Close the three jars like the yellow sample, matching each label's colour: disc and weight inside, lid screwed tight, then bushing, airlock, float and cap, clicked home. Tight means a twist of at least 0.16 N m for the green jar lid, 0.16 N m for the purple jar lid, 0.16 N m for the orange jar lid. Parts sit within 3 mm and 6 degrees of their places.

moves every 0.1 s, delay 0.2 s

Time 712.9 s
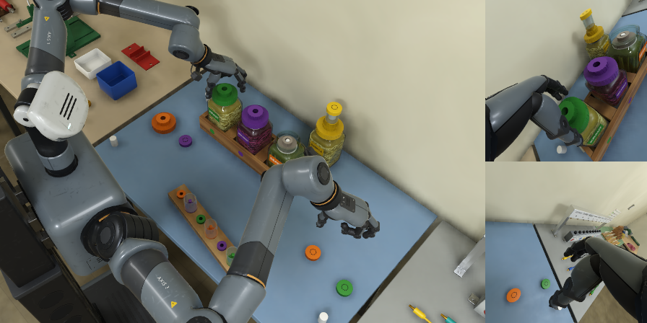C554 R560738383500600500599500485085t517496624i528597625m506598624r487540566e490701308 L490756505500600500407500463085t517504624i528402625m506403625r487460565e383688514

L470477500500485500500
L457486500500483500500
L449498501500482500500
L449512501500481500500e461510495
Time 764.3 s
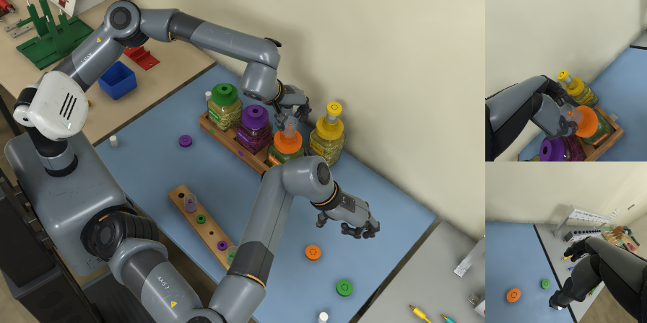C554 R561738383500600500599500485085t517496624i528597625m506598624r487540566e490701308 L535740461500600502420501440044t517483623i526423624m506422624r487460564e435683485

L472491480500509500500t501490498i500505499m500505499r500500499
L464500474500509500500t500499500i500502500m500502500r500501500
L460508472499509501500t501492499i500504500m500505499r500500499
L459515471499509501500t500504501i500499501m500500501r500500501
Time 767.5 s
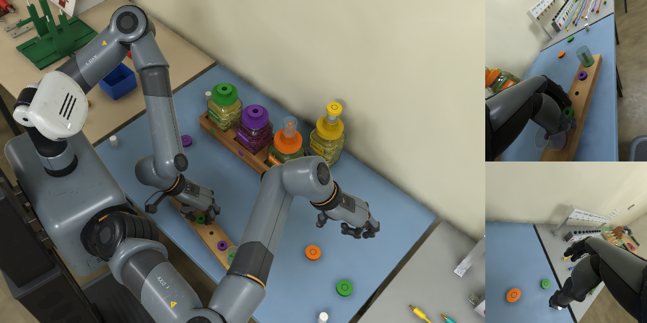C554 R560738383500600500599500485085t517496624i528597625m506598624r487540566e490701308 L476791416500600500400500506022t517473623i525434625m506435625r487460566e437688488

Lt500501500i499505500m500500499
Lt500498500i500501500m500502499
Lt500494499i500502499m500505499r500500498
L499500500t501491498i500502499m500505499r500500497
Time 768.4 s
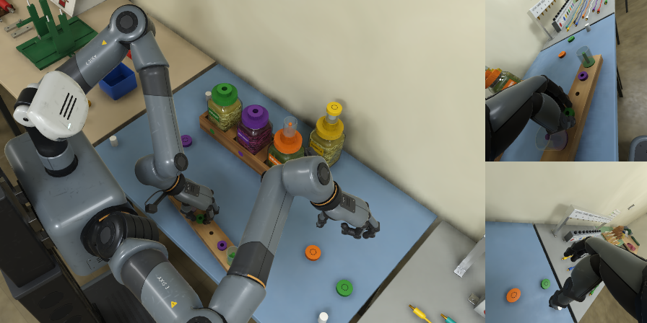C554 R561738383500600500599500485085t517496624i528597625m506598624r487540566e490701308 L476790416500600500400500506018t517472624i525438625m506437625r487460563e436688488

L501474506500496500500
L500477506500496500500r500499499
L500489503
hold
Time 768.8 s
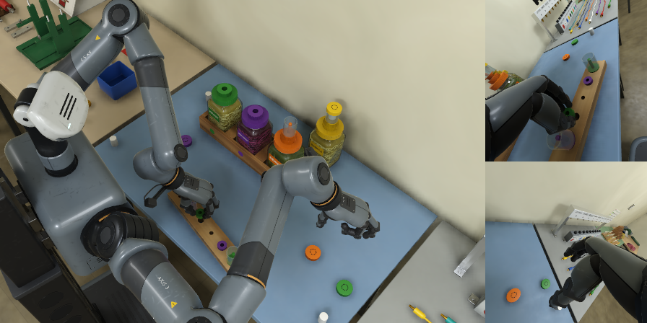C554 R561738383500600500599500485085t517496624i528597625m506598624r487540566e490701308 L476782417500600500400500503018t517472624i525438625m506437625r487460560e432683490

hold
hold
L500493506500496500500
L501484513500493500500
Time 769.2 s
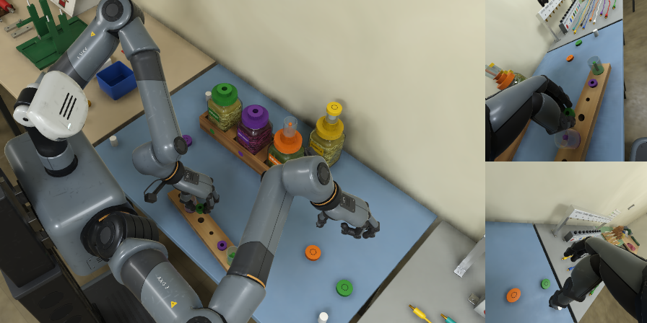C554 R561738383500600500599500485085t517496624i528597625m506598624r487540566e490701308 L476779418500600500400500502018t517472624i525438625m506437625r487459560e430682490

L503475522500492500500
L504469529500491500500e467486517
L505465534500491500500e461488519
L506465537500491500500e459493520
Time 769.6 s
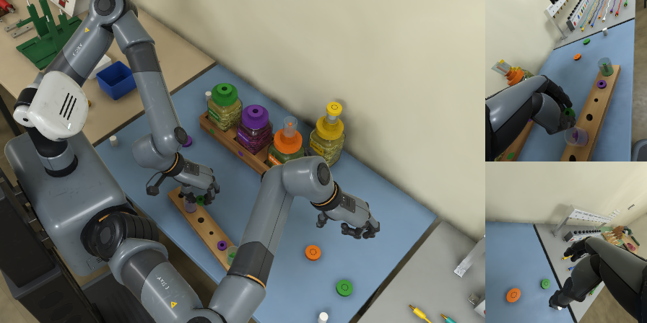C554 R561738383500600500599500485085t517496624i528597625m506598624r487540566e490701308 L477773423500600500400500493018t517472624i525438625m506437625r487459560e424679494

L507467540500492500500t501494499r500499499
L507470542500492500500t501495499
L507474544500491501500
L507477546501491501500t500495499
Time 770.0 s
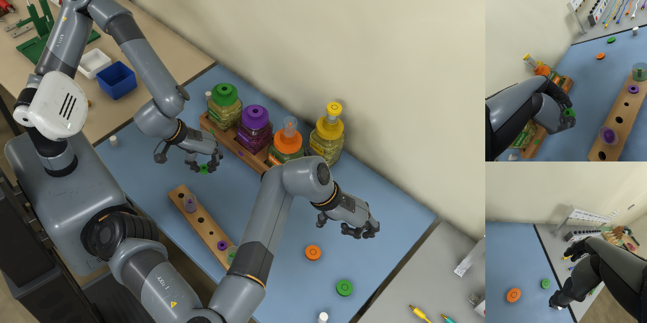C554 R560738383500600500599500485085t517496624i528597625m506598624r487540566e490701308 L479758439500600499402500480018t517472624i525438625m506437625r487459559e406676502

L508481548501491500500
L508485549500492500500
L508489550500492500500e479507507
L508492551500491500500
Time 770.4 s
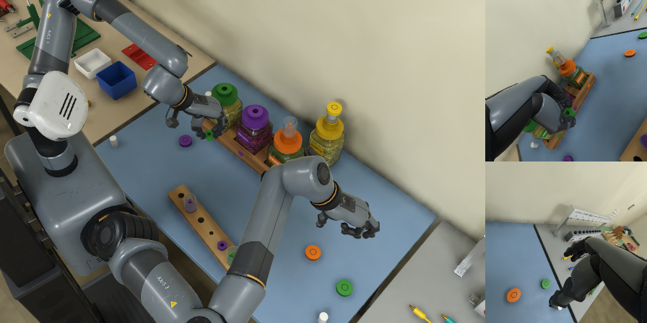C554 R560738383500600500599500485085t517496624i528597625m506598624r487540566e490701308 L483748459500600500406500467018t517472624i525438625m506437625r487458559e392679508

L509495551501491500500
L509499551501491500500
L508502549500491500500
L507503545500492500500
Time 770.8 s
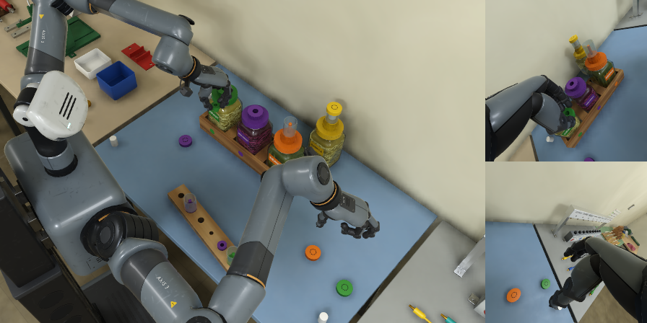C554 R560738383500600500599500485085t517496624i528597625m506598624r487540566e490701308 L486744482500600500411500455018t517472624i525438625m506437625r487458559e385683511

L505503536501492500500
L504502524501492499500
L502501511500495499500
L501500503500498500500
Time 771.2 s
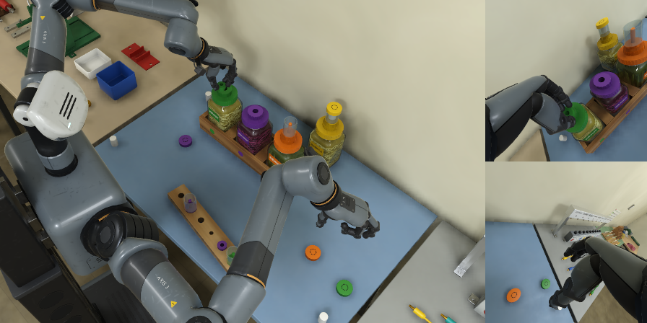C554 R560738383500600500599500485085t517496624i528597625m506598624r487540566e490701308 L489745501499600500417499444018t517472624i525438625m506437625r487458559e383686513

hold
hold
L501504499
L502507499e503498499
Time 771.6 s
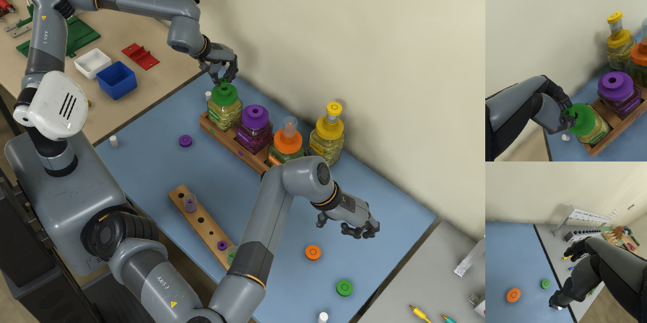C554 R560738383500600500599500485085t517496624i528597625m506598624r487540566e490701308 L490745504500600500420500440018t517472624i525438625m506437625r487458559e383686514

L502507500
L501505501
L500504502
L500503502
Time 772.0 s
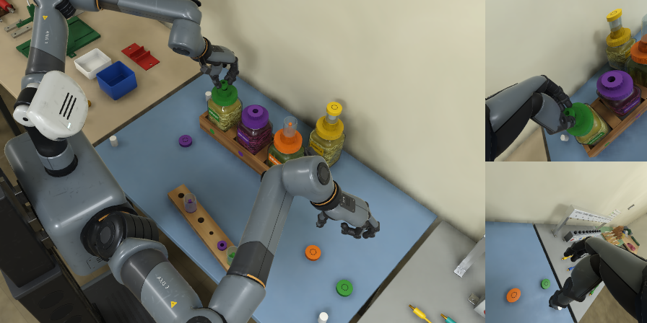C554 R560738383500600500599500485085t517496624i528597625m506598624r487540566e490701308 L490748504500600500420500440018t517472624i525438625m506437625r487458559e384686513

L501502502
L501503501
L500504500
L499505499
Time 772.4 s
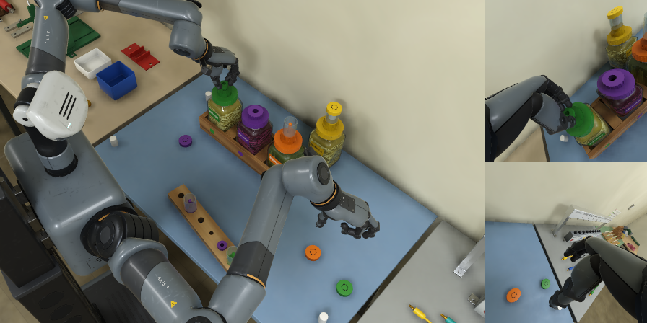C554 R560738383500600500599500485085t517496624i528597625m506598624r487540566e490701308 L491749505500600500420500440018t517472624i525438625m506437625r487458559e385686514

L499506500
L500505500
L500503500
hold
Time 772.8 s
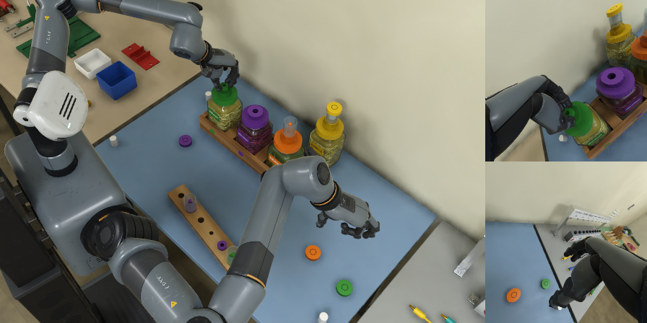C554 R560738383500600500599500485085t517496624i528597625m506598624r487540566e490701308 L491751505500600500420500441018t517472624i525438625m506437625r487458559e385687514

hold
Lt500497500i500501500m500501500
Lt500501500i500501500m500501500
Li500499500m500499500
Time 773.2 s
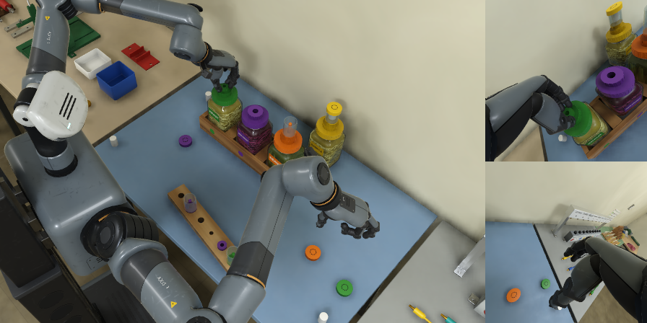C554 R560738383500600500599500485085t517496624i528597625m506598624r487540566e490701308 L491752505500600500420500441018t517472624i525438625m506437625r487458559e385687514

Lt500502500i500498500m500498500
Lt500502500i500497500m500497500
L500499500t500503500i500497500m500497500
L500494500t500504500i501493500m500495500r500501503
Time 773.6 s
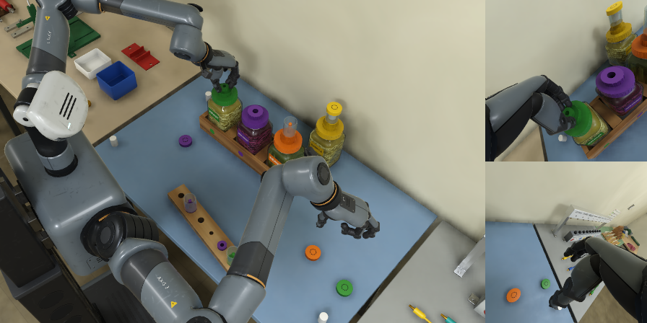C554 R560738383500600500599500485085t517496624i528597625m506598624r487540566e490701308 L490752505500600500420500440022t517474624i525436625m506435625r487458559e385687514

L501489501t500502500r500501505
L506491506r500501505
L510496511r500501504
L510500512r500501503
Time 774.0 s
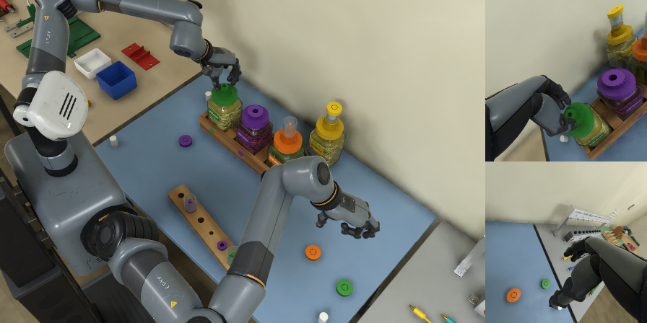C554 R560738383500600500599500485085t517496624i528597625m506598624r487540566e490701308 L491749505500600500420500440030t517477624i526430625m506430625r487459563e385687514

L507502508
L504503503
L501505501
L500510500
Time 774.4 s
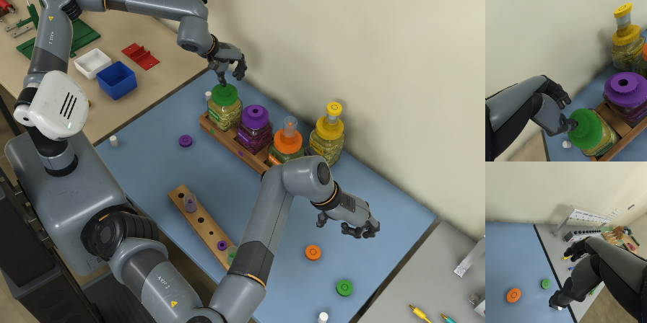C554 R561738383500600500599500485085t517496624i528597625m506598624r487540566e490701308 L495749509500600500420499440031t517477624i526429625m506430625r487460566e388687514

L499515500
L499519501
L500523502
L500524503t502501501
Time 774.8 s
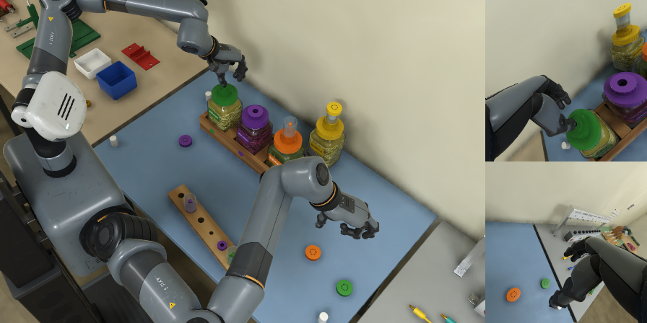C554 R560738383500600500599500485085t517496624i528597625m506598624r487540566e490701308 L495750509501600500420500441030t515476623i526429625m506430625r487460566e388688514

R503502503499500500500 L500522504t504502501
L500515504e499499499
R503501504 L499508504t505503502
L500501503
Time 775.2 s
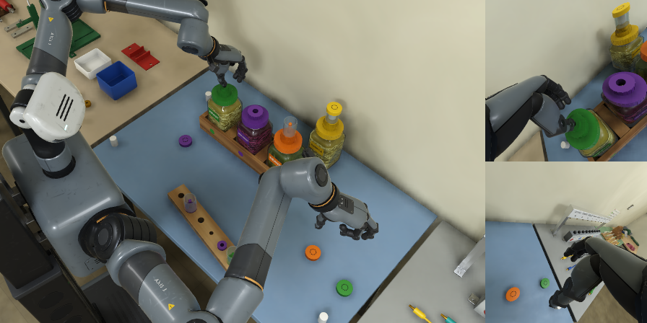C554 R560738382500600500599500485085t517496624i528597625m506598624r487540566e490701308 L495750509500600499420499441029t514475622i526429625m506430625r487460566e389688514

L499496501t504502502
L495495495
L491496490t500500499
L490498489t498499499
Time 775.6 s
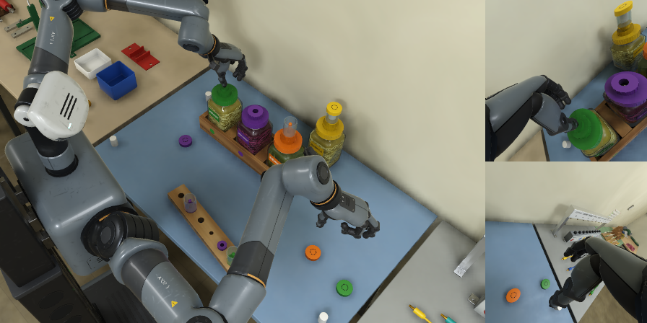C554 R561738383500600499599500485085t517496624i528597625m506598624r487540566e490701308 L495749509499600499420499440032t519478625i526429625m506430625r487460566e388687514

L491501490t497494499i500504500m500504500
L495506494i499506500m500506500
L498509498t499495500i499506500m500506500
L500508500t500496500i499507500m500506500
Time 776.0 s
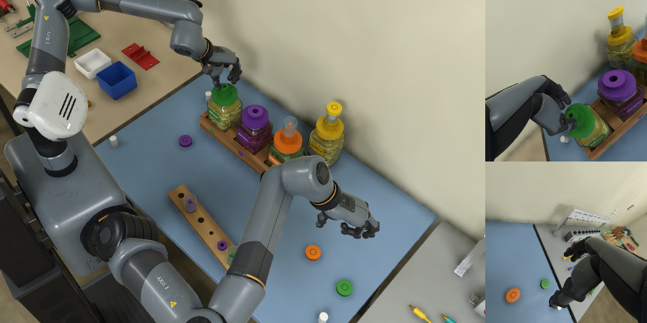C554 R560738383500600499599500485085t517496624i528597625m506598624r487540566e490701308 L491749505500600500420500440026t517475624i525431625m506432625r487460566e385687514

L500505500t500496500i499507500m500506500
Lt500501500i499507500m500501500
Lt500498499i500502499m500502499
Lt500494499i500503499m500505498
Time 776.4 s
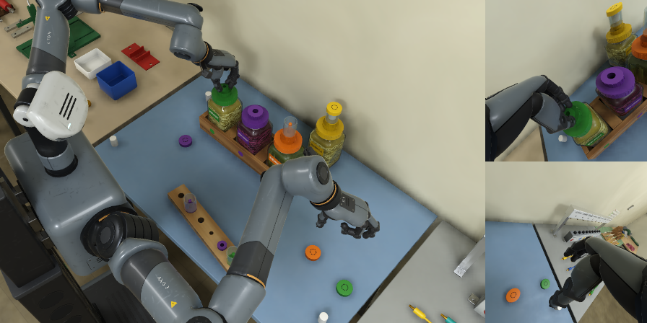C554 R560738383500600499599500485085t517496624i528597625m506598624r487540566e490701308 L491751505500600500420500440017t517472624i525439626m506437626r487460566e385687514

L499502500t501490498i500505498m500506498r500500497
L499499500
L499497500r500500497
Lt500494499r500500497
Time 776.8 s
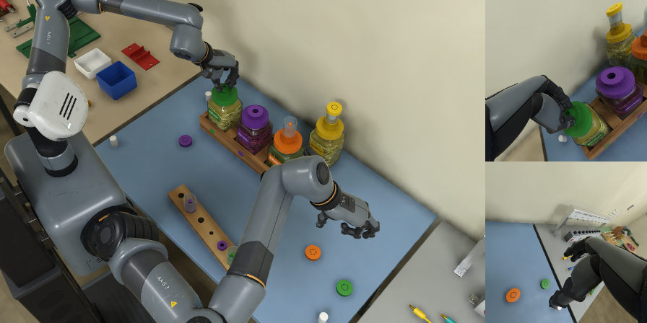C554 R560738383500600499599500485085t517496624i528597625m506598624r487540566e490701308 L491751505500600500420500441015t517470624i525440625m506438625r487460565e385687514

Lt500495499r500500497
Lt500497499i500502499m500505498r500500497
Lt500496499r500499497
Lt500497499
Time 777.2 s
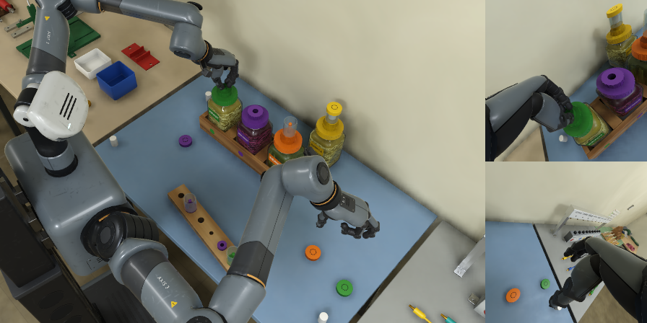C554 R560738383500600499599500485085t517496624i528597625m506598624r487540566e490701308 L491751505500600500420500441007t517465623i524444624m506439625r487460561e385687514

Lt500500499i500498501m500501499r500500501
Lt500507501i501491501m500495500r500501505
L500500500t499511501i501487501m500491500r500501506
L500499500t499511501i501488500m500491500r500500506
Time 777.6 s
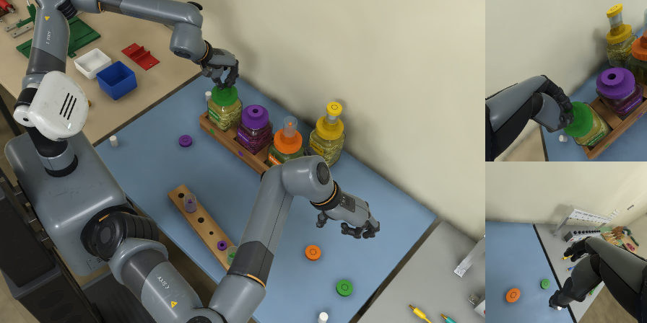C554 R560738383500600499599500485085t517496624i528597625m506598624r487540566e490701308 L491751505500600500420500441010t517466622i525441624m506438625r487460561e385687514

L500491499
L500484496500501500500t500501500i500499500m500499500
L500483486500502500500t500503500i500497500m500497500
L499487473500503500500
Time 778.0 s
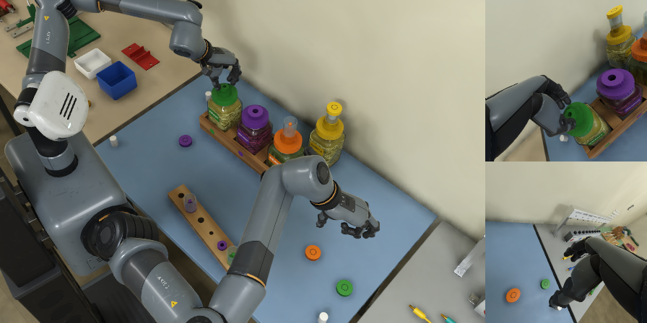C554 R561738383500600499599500485085t517496624i528597625m506598624r487540566e490701308 L491748504500600500420500441030t516476623i526430624m506430625r487460566e385687514

L499496460500503500500e509489493
L500504451500503500500e515487492
L499510448500503500500
L499514448500503500500
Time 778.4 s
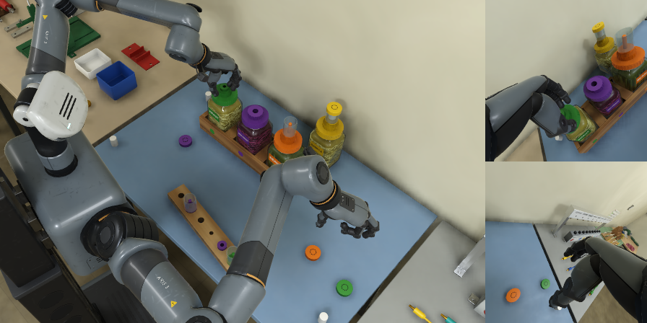C554 R560738383500600499599500485085t517496624i528597625m506598624r487540566e490701308 L490745491500600500417500444035t516479623i526428624m506427625r487460567e386684512

L499517449500503500500
L499518449500503500500
L499518450500503500500e533491483
L499519450500504500500e535492480
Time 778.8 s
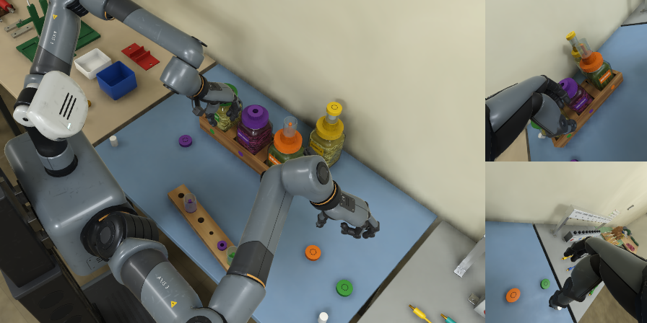C554 R560738383500600499599500485085t517496624i528597625m506598624r487540566e490701308 L490751468500600500415500448035t516479623i526427624m506427625r487460567e397679508

L499520450500504500500e537495478
L499521450499503500500e538497475
L499521451499503500500
L499521451500503500500
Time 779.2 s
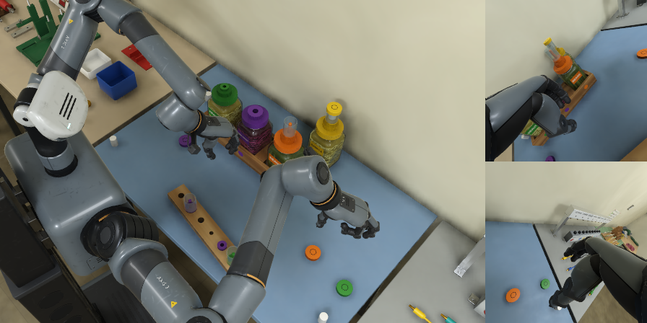C554 R560738383500600499599500485085t517496624i528597625m506598624r487540566e490701308 L490760446500600500412500452035t516479623i526427624m506427625r487460567e413676499

L499521451500503500500
L499522451499503499500
L499522451499503499500
L499522452500503500500
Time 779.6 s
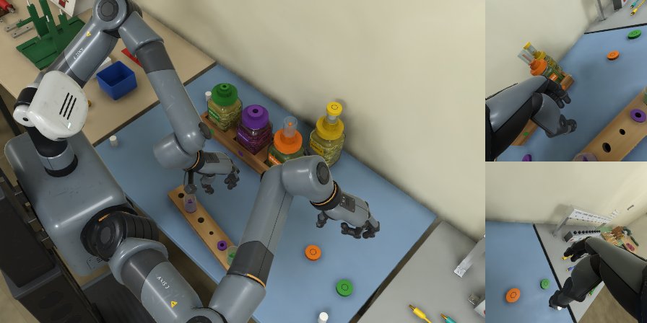C554 R560738383500600499599500485085t517496624i528597625m506598624r487540566e490701308 L489769424500600500410500456035t516479623i526427624m506427625r487460567e430677485

L499522454500503500500
L499521457499503500500
L499516467499504500500
L499510477
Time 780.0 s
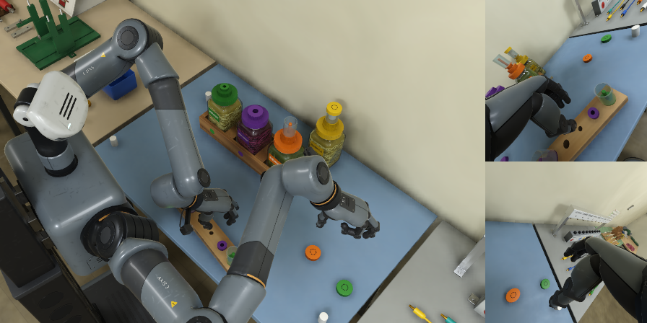C554 R560738383500600499599500485085t517496624i528597625m506598624r487540566e490701308 L489779403500600500408500460035t516479623i526427624m506427625r487460567e443682468

L499505488500502499500
hold
hold
hold
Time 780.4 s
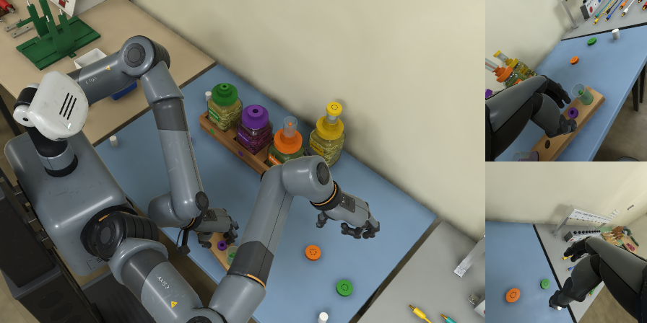C554 R560738383500600499599500485085t517496624i528597625m506598624r487540566e490701308 L489783395500600500407500463035t516479623i526427624m506427625r487460567e448687459

hold
L504507503
L507515504t500498500i500502500m500503500
L505517503t501496500i500501500m500502500
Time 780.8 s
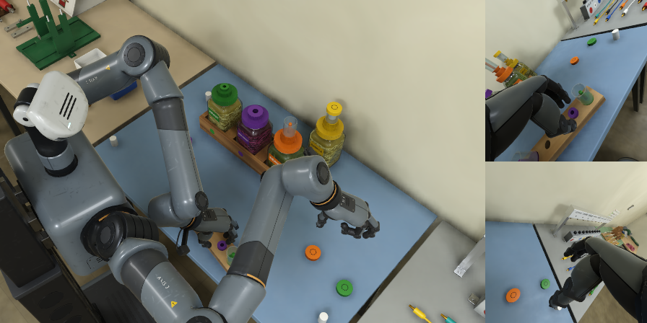C554 R560738383500600499599500485085t517496624i528597625m506598624r487540566e490701308 L489783395500600500407500464035t516479623i526427624m506427625r487460567e448686459

L503514502t501493499i500502500m500503499r500500497e505511501
L501508501t500496500i500503500m500504500r500500501
L499504501t500497500i500504500m500505500r500500501
Li500504500
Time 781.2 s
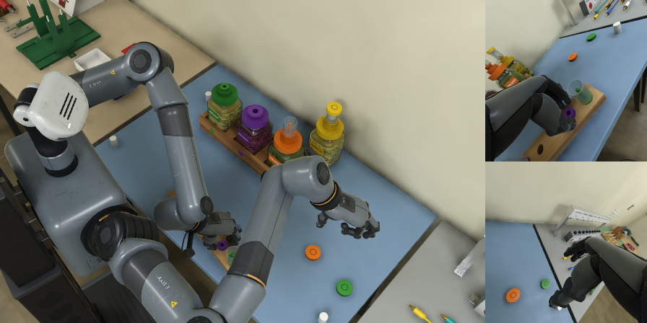C554 R561738383500600500599500485085t517496624i528597625m506598624r487540566e490701308 L491790396500600500407500464028t517474623i526429624m506430624r487460565e450691459

L500501500500499500500t500498500i500504500m500505500
Lt500497500i500504500m500505500
L500500500500500500500i500504500m500505500
Lt500502500i500504500m500499500
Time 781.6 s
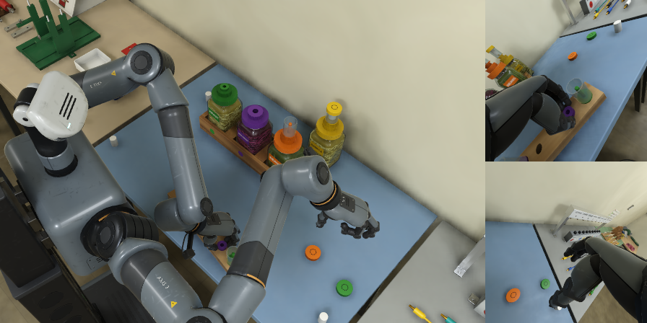C554 R560738383500600499599500485085t517496624i528597625m506598624r487540566e490701308 L491791396500600500407500463021t517472623i525434624m506436625r487460567e450692458

Lt500498499i500501500m500501499
Lt501493498i500501499m500503498r500500497
L500499500t501494499i500500499m500503499
L500497500i500501499r500500497
L500495500t500496500i500502500r500500497
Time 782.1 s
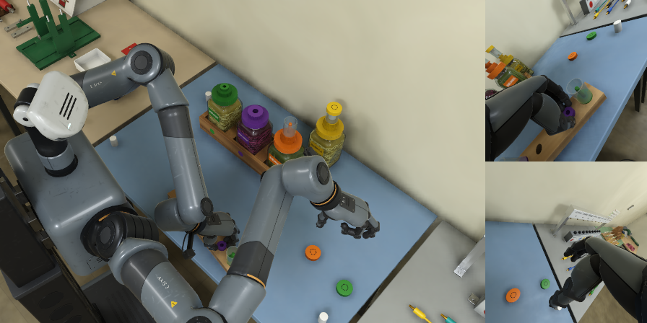C554 R560738383500600499599500485085t517496624i528597625m506598624r487540566e490701308 L491791396500600500407500463019t517471623i525435624m506437624r487460564e450692458

L499491500r500500497
L500486501r500500497
L501481506500499500500t500494498i500503499m500504499r500499498
L503478512500498500500r500499498
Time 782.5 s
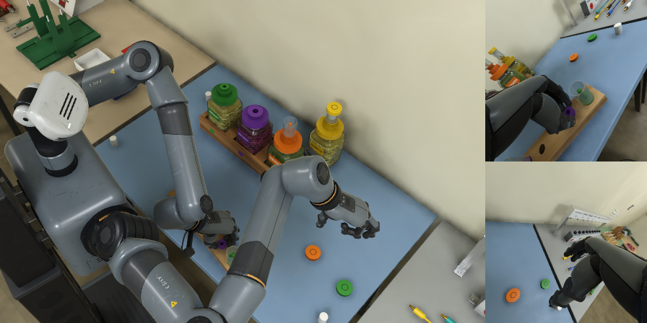C554 R560738383500600499599500485085t517496624i528597625m506598624r487540566e490701308 L491788396500600500407500463019t517471624i525435625m506437624r487460561e449690459

L503481514500498500500i500503499
L503487513r500499499
L502493507r500499499
Lt500493499
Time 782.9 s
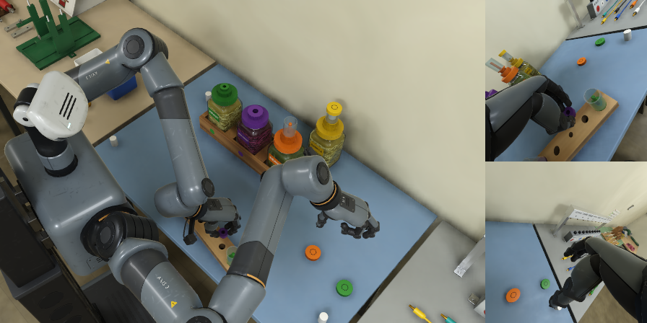C554 R560738383500600499599500485085t517496624i528597625m506598624r487540566e490701308 L492779401500600500408500461018t517471623i525436624m506438624r487459559e446686464

hold
L500500500r500500499
L500499502500499500500m500504499
L502497510500498500500i500503500
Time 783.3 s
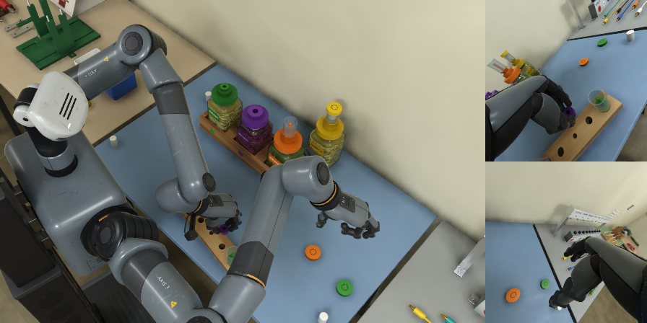C554 R560738383500600500599500485085t517496624i528597625m506598624r487540566e490701308 L493778402500600500408500461018t517471623i525436624m506438625r487458558e445685466

L504494519500497500500t500493498
L507488530500497500500i500504499r500499499
L510481540500497500500t500492498
L511477545500497500500
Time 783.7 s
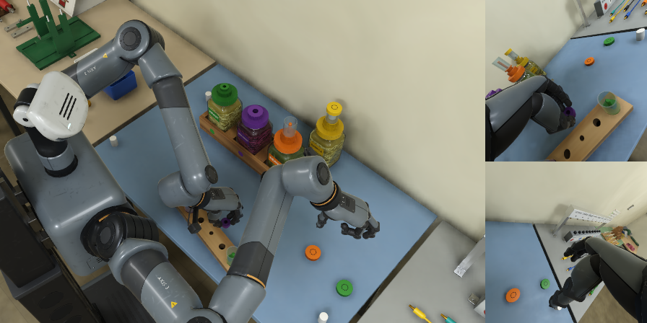C554 R561738383500600500599500485085t517496624i528597625m506598624r487540566e490701308 L494775410500600500410500457018t517471623i525436625m506438625r487458557e442683472

L511475546500497501500
L511472545500496501500
L511471544500496500500
L511472544500497500500
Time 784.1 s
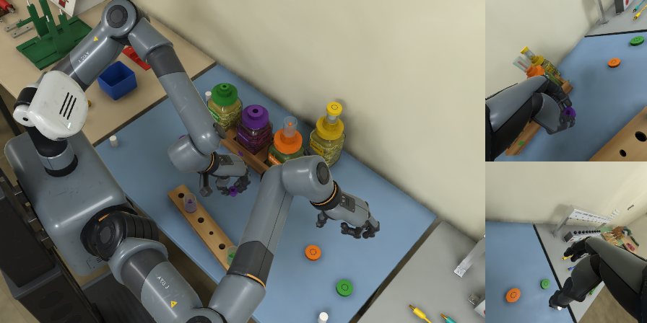C554 R560738383500600500599500485085t517496624i528597625m506598624r487540566e490701308 L499766427500600500411500454017t516471623i525436624m506438625r486457557e434681484

L511473545501497500500
L511474546501496500500
L512475547500496500500
L512479548500497500500
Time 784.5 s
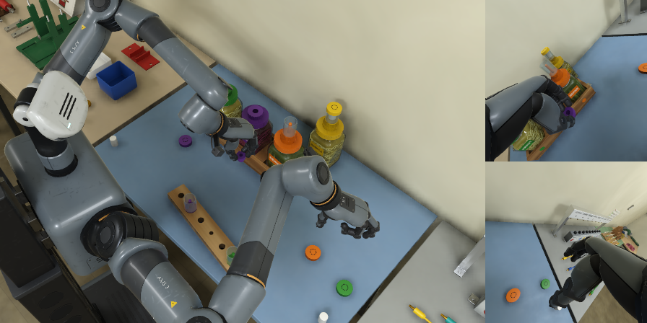C554 R560738383500600500599500485085t517496624i528597625m506598624r487540566e490701308 L504754447500600500414500449017t516471623i525436624m506438625r486457557e423679495

L512483549500497500500e483503513
L512489549500496500500e487505511
L512495546500496500500e491507510
L510500537501497499500e495506507
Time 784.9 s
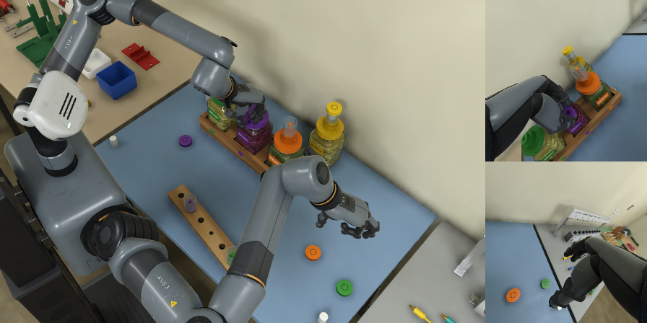C554 R560738383500600500599500485085t517496624i528597625m506598624r487540566e490701308 L509745468500600499417499445017t516471623i525436624m506438625r486457557e414681502

L507503525501497499500t502492498
L503502512
L501500503500499500500
hold
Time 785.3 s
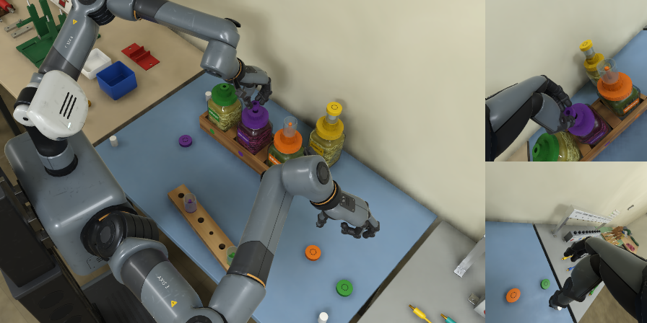C554 R560738383500600499599500485085t517496624i528597625m506598624r487540566e490701308 L513745483500600500419500441017t517471623i525436624m506438625r486457557e411683506

hold
L499504499
L498507498
L499507499
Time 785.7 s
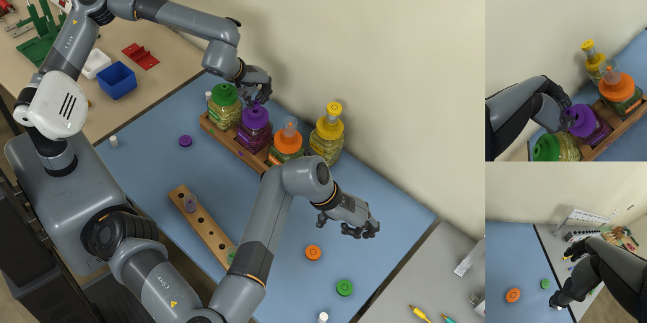C554 R560738383500600499599500485085t517496624i528597625m506598624r487540566e490701308 L513746483500600500420500440017t517471623i525436624m506438625r486457557e412684506

L500506501
L500504502
L500503502
L500502502
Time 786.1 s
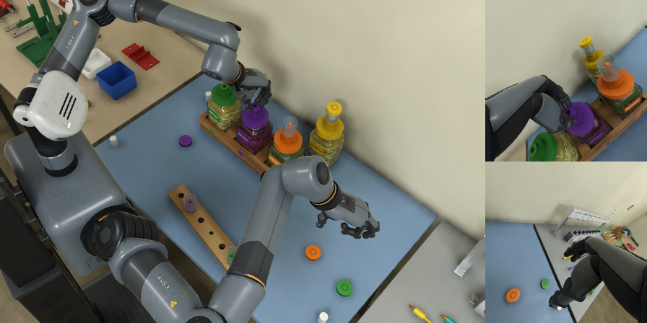C554 R560738383500600499599500485085t517496624i528597625m506598624r487540566e490701308 L512749483500600500420500440017t517471623i525436624m506438625r486457557e412684506

L501503502
L500504501
L500505499
L500505499t500492498
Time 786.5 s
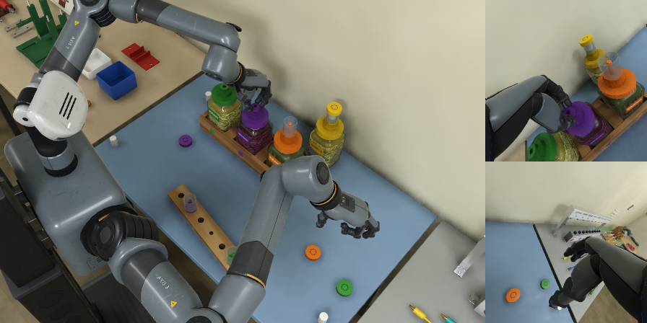C554 R560738383500600499599500485085t517496624i528597625m506598624r487540566e490701308 L513750484500600500420500440017t517471623i525436624m506438625r486457557e412685506

L500505499
hold
L499501500
hold
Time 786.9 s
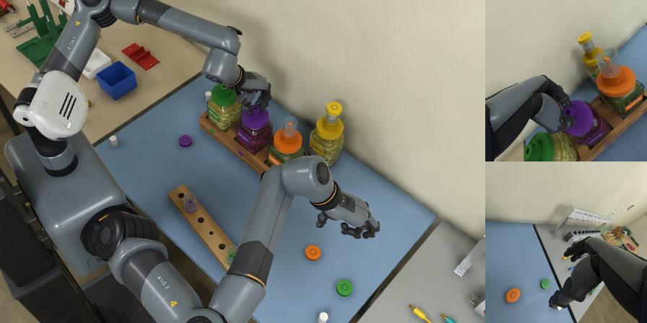C554 R560738383500600499599500485085t517496624i528597625m506598624r487540566e490701308 L513752483500600500420500440017t517471623i525436624m506438625r486457557e413686507

hold
Lt500495499i500503500m500503499
Lt500498500i500501500m500501500
Lt500501500i500499500m500499500
